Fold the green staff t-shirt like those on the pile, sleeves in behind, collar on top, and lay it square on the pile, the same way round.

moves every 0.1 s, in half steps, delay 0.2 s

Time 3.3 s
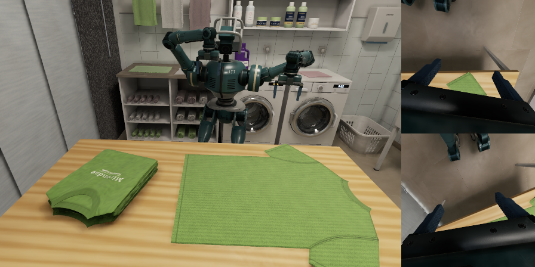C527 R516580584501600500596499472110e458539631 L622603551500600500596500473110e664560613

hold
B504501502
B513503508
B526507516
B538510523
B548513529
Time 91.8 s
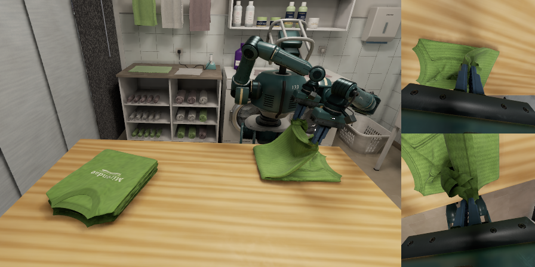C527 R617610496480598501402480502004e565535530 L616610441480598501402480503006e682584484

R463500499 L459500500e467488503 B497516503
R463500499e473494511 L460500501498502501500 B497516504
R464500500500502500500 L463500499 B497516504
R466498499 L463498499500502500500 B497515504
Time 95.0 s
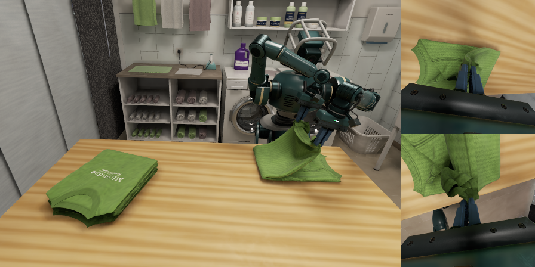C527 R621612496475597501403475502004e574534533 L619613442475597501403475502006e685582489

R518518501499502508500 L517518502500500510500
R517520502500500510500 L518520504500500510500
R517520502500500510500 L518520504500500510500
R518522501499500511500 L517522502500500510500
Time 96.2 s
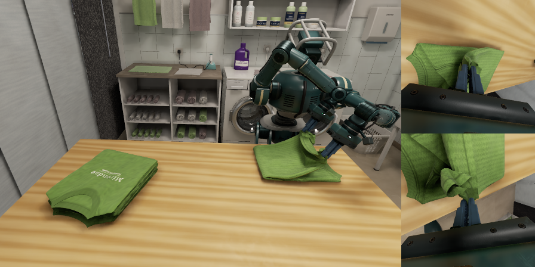C527 R632627497453588501412453502004e599539525 L631627443453588501412453502006e712600487

R513528500500500510500e518538468 L513526500500500513500
R513528500500500513500e519540469 L513528500500500513500
R512526498500500513500e520542471 L512528498502500512500
R510524500500500510500e517542474 L510526500502500512500
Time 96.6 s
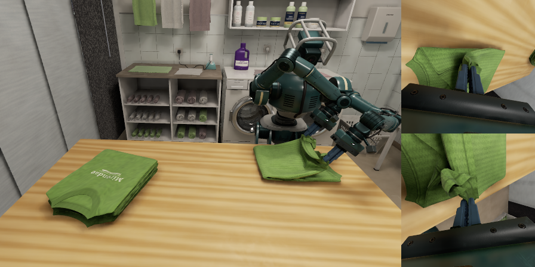C527 R635633497445584502416445502004e604547519 L633633443445583501417445503006e719606488

R510524500500500510500e516542475 L508524501500500510500
R510524500499500511500e519540479 L510522500500500510500
R507522499499500511500e522536485 L509520498502500512500
R507522499500500510500e521532488 L507522499500500510500
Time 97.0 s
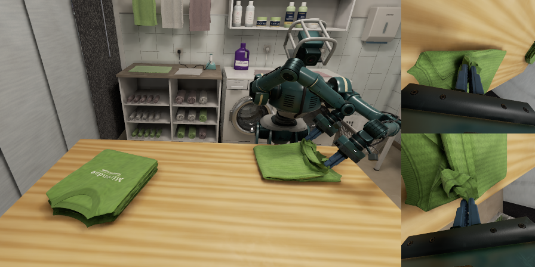C527 R637638497439579502421439502004e608556513 L635638443439579502421439502006e724613491

R507520499500500510500e520532489 L506520501500500510500
R506518501500500510500e518530491 L506518501500500510500
R504516499502500509500e514528492 L504518499499500508500
R504514499501500507500e511528491 L503514500501500507500
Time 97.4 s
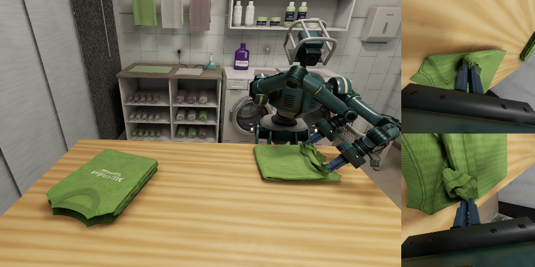C527 R639643497432573502427432502004e613563510 L637643443432573502427432502006e727617493

R503514500499500506500e508522494 L503512500501500507500
Re505512496
L500502500
hold
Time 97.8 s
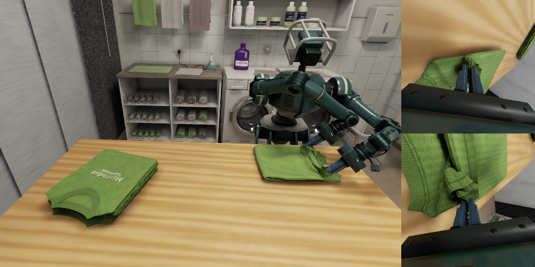C527 R640646497428570502430428502004e615569508 L638646443428569502431428502006e729621495

R500500500501500502500
hold
hold
R500502500500500500526 L500502500500500500524
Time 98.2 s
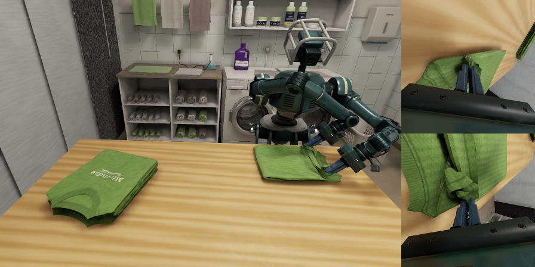C527 R640646497428569502431428502004e615570508 L638646443428569502431428502006e729621495

R502504499 L502504499
hold
L500502500502500499500
R503502500499498496500 L503502500501500494500
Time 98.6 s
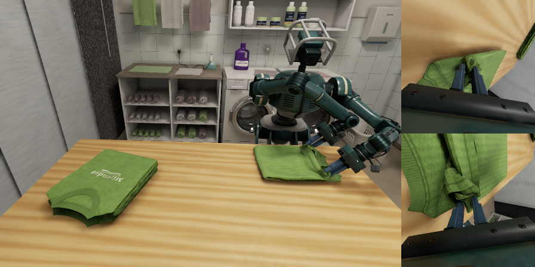C527 R640647497428569502431428502019e616570508 L638647443428569502431428502015e729622495

R506506501500498490500 L507504499500500490500
R507506499500500487500 L510506500498500488500
R509506498499502486500 L510508500500500487500
R512506498499500486500 L510506500500500484500
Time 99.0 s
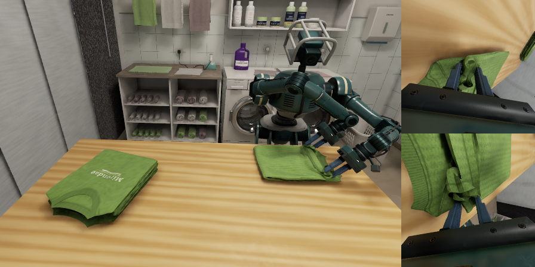C527 R641648497431573502427431502030e615570508 L639648442432573502427432502030e729621494

R514506499499500486500 L513504500500500484500
R516504500500500484500 L516504500499500486500
R518504501499500483500 L519504498499500483500
R520502499499500483500 L520502499499500483500
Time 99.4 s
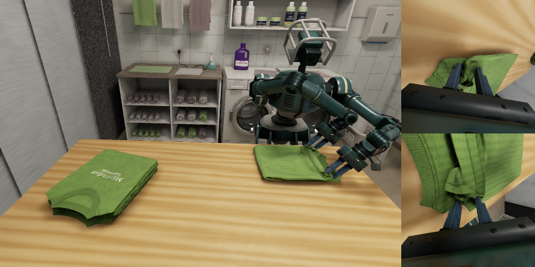C527 R643649496440580501420440502030e612569507 L642649442440580502420440502030e728618493

R523502500499500483500 L523502500499500483500
R523502500499500483500 L524502499499500483500
R523502500499500483500 L523502500499500483500
R520502499501500482500 L520502499501500482500
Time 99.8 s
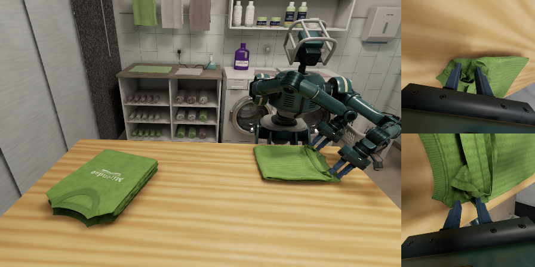C527 R648649496451587501413451503030e608568506 L647649442451587501413451502030e728615492

R517500499501500482500 L517500499501500482500
R513494500499500483500 L513494500499500483500
R510484500499500486500 L510486500499500486500
R507474499500500487500 L507474499500500487500
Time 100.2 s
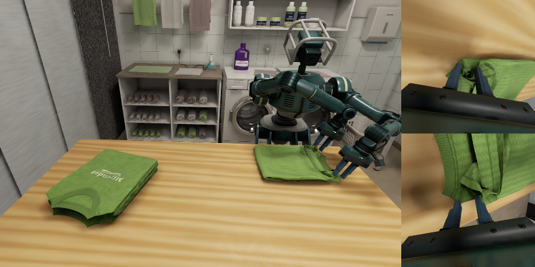C527 R652649496463593501407463503030e605568505 L651649442463593501407463502030e726611491

R506468501500500487500 L506468498500500487500
R503466500498500488500 L504466499500500487500
R503466500498500488500 L503466500498500488500e487466493
R500468500500500490500 L498466501500500490500
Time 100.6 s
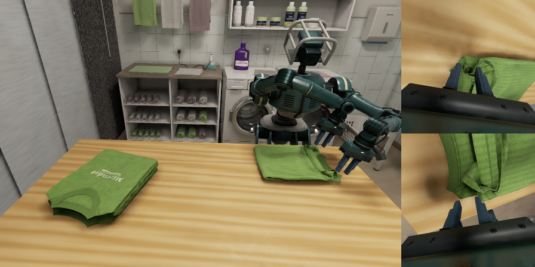C527 R654644496473596500404473503030e599565505 L652644442472596501404472502030e724606490

R494468499501500492500 L496466501501500492500
R487468500502500493500 L489468499499500493500
R483466501499500493500 L484468500499500493500
R480466501499500493500 L480466501499500493500
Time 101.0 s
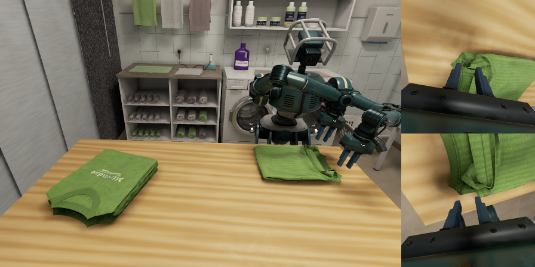C527 R653636496480598500402480503030e594562506 L652636442480598501402480502030e720600488

R478466502499500493500 L476466501499500493500
R476468501499500493500 L474468500499500493500
R473470501501500494500 L474470500499500493500
R473472501501500494500 L473472501499500493500
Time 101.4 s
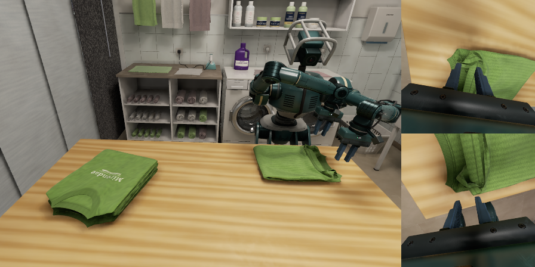C527 R649629496486599500401486503030e585558508 L647629442485599501401485502030e713595487

R473476501499500493500 L473474501499500493500
R473478501501500492500 L473478501499500493500
R474480500501500494500 L473480501499500493500
R473482501499500496500 L473482501501500494500
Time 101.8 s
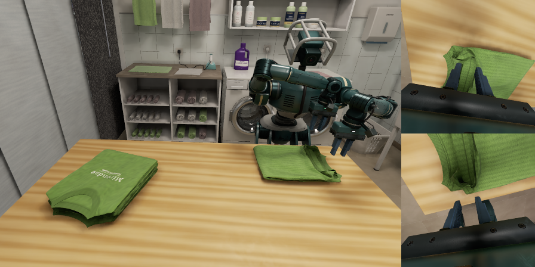C527 R643623496491600500400491503030e576556510 L641623442491600501400490502030e704590486

R473484501499500496500 L474484500499500496500
R473486501502500496500 L472486500499500496500
R473488501500500497500 L472488500499500496500
R471490502500500497500 L472488500
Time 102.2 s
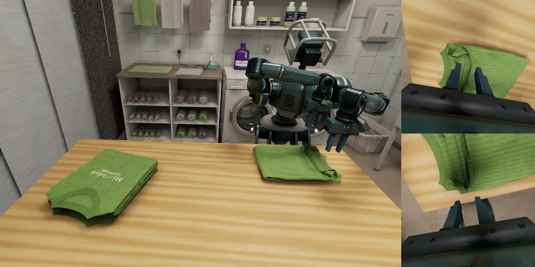C527 R637619497495600500400495503030e567556513 L635619443495600500400495503030e696586487

R473490501500500497500 L471490502500500497500
R472490500500500497500 L471492502500500497500
R472492500500500497500 L473492501500500497500
R474494500500500497500 L474492500500500497500
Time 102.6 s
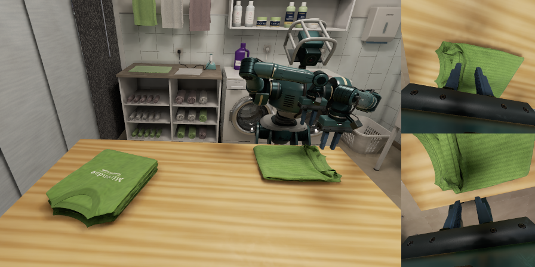C527 R630617497497600500400497503030e560556515 L629617443497600501400497502030e686583489

R476494501 L474494500
R478494502499500498500 L476496499499500498500
R481496502 L480496501498500497500
R487498500 L488498502
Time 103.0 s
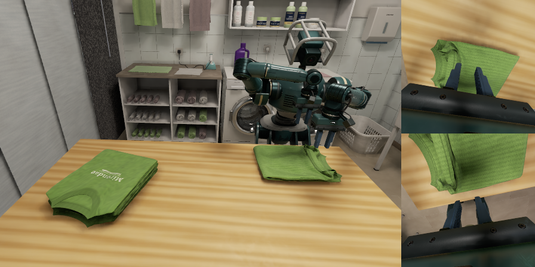C527 R625615497499600500400499503030e554557518 L623615443499600501400499502030e677581492

L497500500500500500500
R502500499502500499500
hold
R498500501 L498500501500500500503
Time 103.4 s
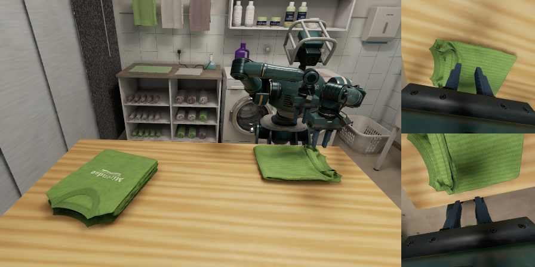C527 R622615497500600499400500503030e551558520 L621615443500600500400500502030e672580494

R490500500 L498500504500492500500
R481502502 L496502511500486500505
R474502503 L494502515500482500500
R471502502500500500503 L494504518500478500505
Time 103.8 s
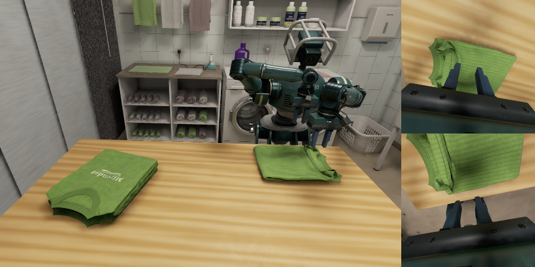C527 R621615497500600500400500503030e550558520 L621615444500600500400500499036e673580494

R468502502 L495504517500474500500e519500495
R467502503 L495506517500474500505
R465502505 L493508521500472500500
R462504504e472506522 L495510522500470500506
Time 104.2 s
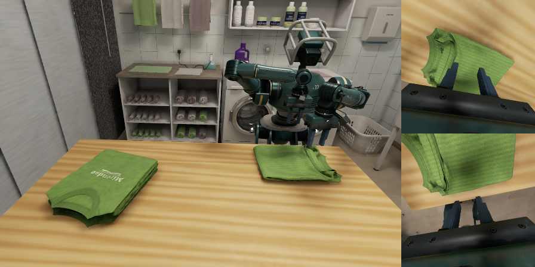C527 R615615498501600500400501503033e544560523 L620616447500600500402500481046e676581492

R464506503e473506524 L496512521500468500500
R464506503500500500503 L496514521500468500506
R461506503 L495516522500466500500
R461506503 L495516522500466500506
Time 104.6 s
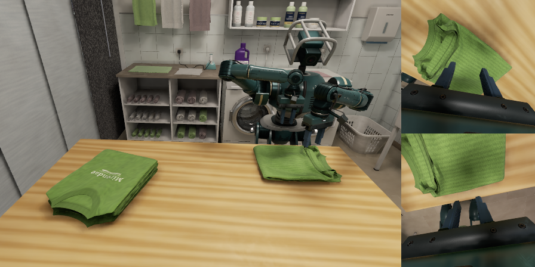C527 R607616498500600500400500503033e538561528 L618618452500600500409500459057e679583491

R463508501 L496518521501464502500
R463510501 L499518521501464502506
R466510502 L499520521500464500500e513508494
R466510502500500500504 L499522521500464500507e511508494
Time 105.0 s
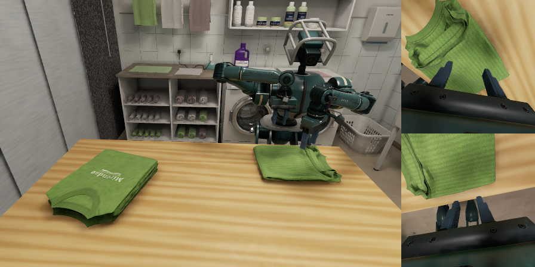C527 R598618499501600500400501503036e532565532 L617622457500600500423500436069e682586489

R467510500 L502524519500464500500e511512494
R469512499 L502524519502464499506e513514497
R470512498 L502522519500464500500
R472512500500500497500 L502522516500466500504
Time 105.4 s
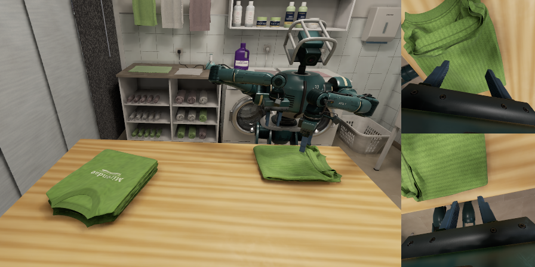C527 R591620499501600500400501503040e526569537 L617627461500600500443500418082e685588488

R474514500 L504524515500468500500
R476516499499500496500 L504524515500472500504
R480516498501500494500 L507526515501474502500
R480518498501500494500 L506528513501476502503
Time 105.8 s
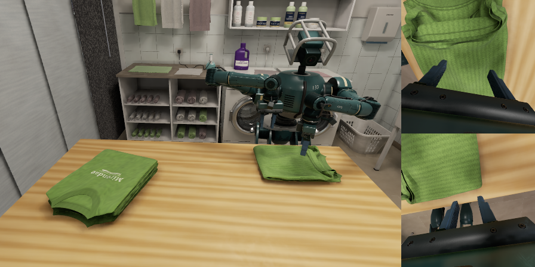C527 R585623499502600500400502503040e522573541 L618632465500600499466499406091e688591487

R482520496 L504528512500480500500
R483518498500500497500 L506528511502480499503
R486516498499500496500 L507528509502482499500
R488516497499500496500 L505526509500484500500
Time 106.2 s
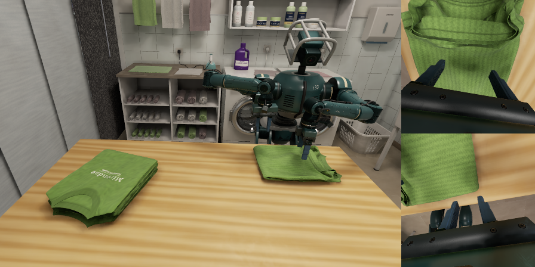C527 R580627498506600500400506503040e519577545 L619638468500600500482500402098e691595487

R489516499500500497500 L503522508500486500500
R490512497 L505520506500488500500
R496508498 L511516504500492500500
R499502498499500498500 L516508500500496500503
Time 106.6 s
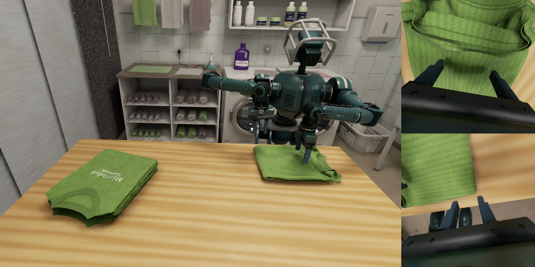C527 R578631498509600500400509503040e517580548 L620643469500600500494500400098e692599486

R500500500 L517504499500500500500
L517506499
L522506498
L523506500e524496499
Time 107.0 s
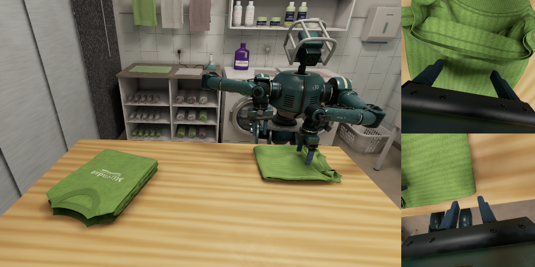C527 R577631498509600500400509503040e517581548 L623645470500600500497500400101e696601486

Re503490500 L526506500500500500497
L526506500
L529506498
L529506498
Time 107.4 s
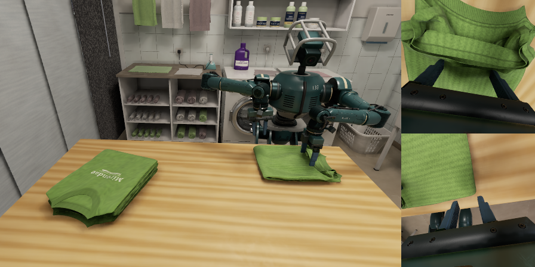C527 R577631498509600500400509503040e517581549 L629647469500600500497500400098e701600486

L530504499
L533504500
L533506500500500500503
L532506498500500500503
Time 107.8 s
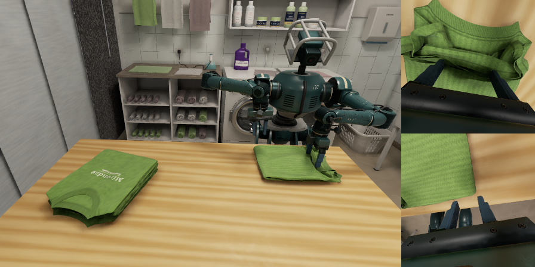C527 R577631498509600500400509503040e517580549 L635648469500600500497500400098e707601486

L533506500
L536506500
L537506499500500500497
L536508497
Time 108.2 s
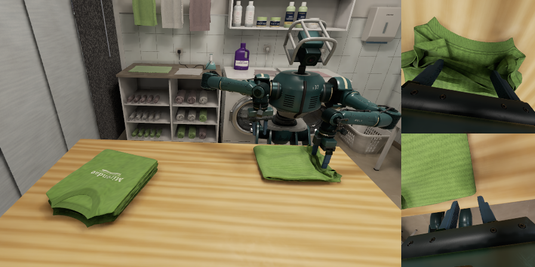C527 R577631498509600500400509503040e517580549 L643649469500600500497500400101e714602487

L534508498
L536506500
L534500498
L532494498
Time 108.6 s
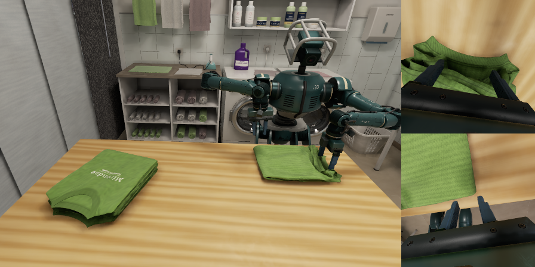C527 R577631498509600500400509503040e517580549 L650651469499600500497500400098e722604489

L530484499502500499503
L526474500502500499503
L514470499500500500503
L506470498
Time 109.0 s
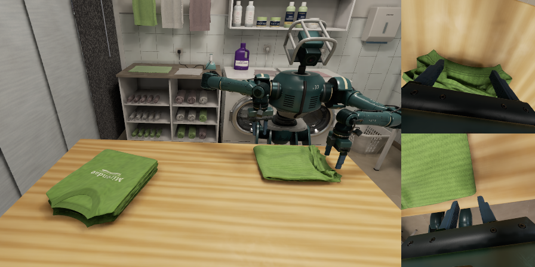C527 R577631498509600500400509503040e517580549 L658648468500600500497500400101e728603491

L500470500
L499470498
L499470498
L498470497
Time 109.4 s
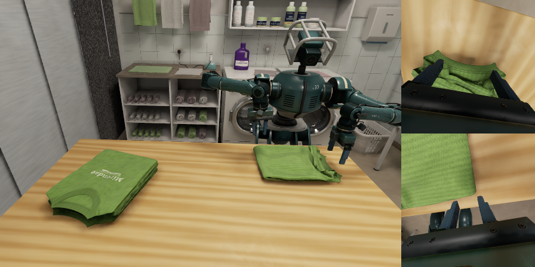C527 R577631498509600500400509503040e517580549 L659642468500600500497500400101e729600491

L495472497
L495472497
L495472497e494468499
L495472497e496456501
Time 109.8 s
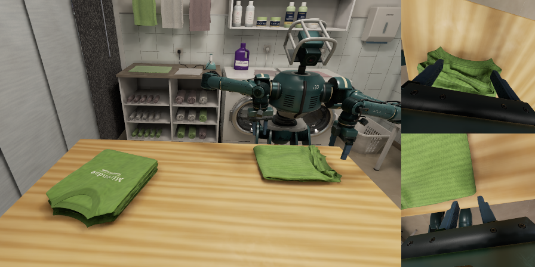C527 R577631498509600500400509503040e517580549 L658636468500600500497500400101e728597491

L492474496
L492474496
L491476495
L491476495
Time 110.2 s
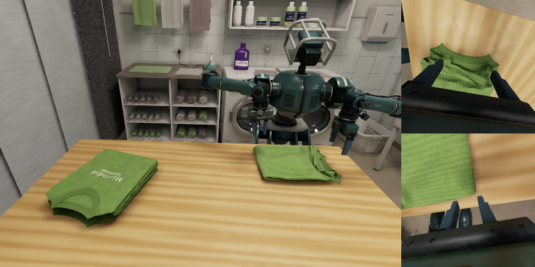C527 R577631498509600500400509503040e517580549 L656629467500600500497500400101e727590490

L491480495e489482499
L493482495e490476500
L496490498
hold
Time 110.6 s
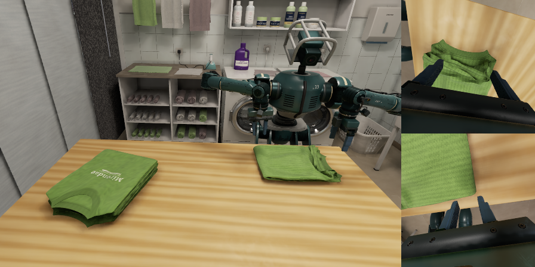C527 R577631498509600500400509503040e517580549 L655624466500600500497500400101e724587490

hold
L492500496500500500496
L482500494500500500493
L478502492
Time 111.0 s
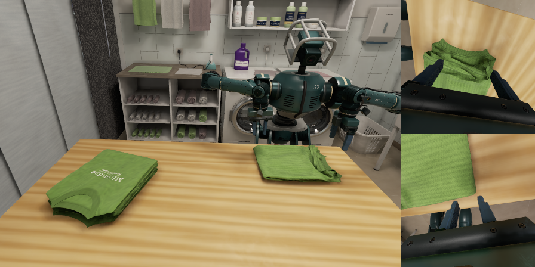C527 R577631498509600500400509503040e517580549 L654623466500600500497500400101e723586490

L478502492500500500496
L477502490
L477504490500500500495
L475504491
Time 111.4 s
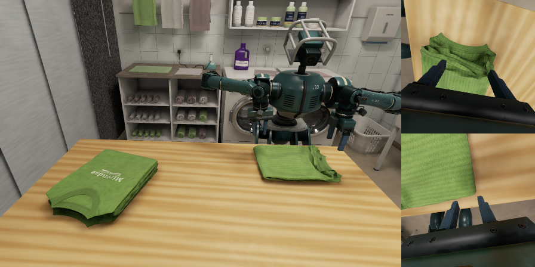C527 R577631498509600500400509503040e517580549 L649624464500600500497500400090e719585489

L474504490499500498496
L473506488
L474506490500500500494
L474508490
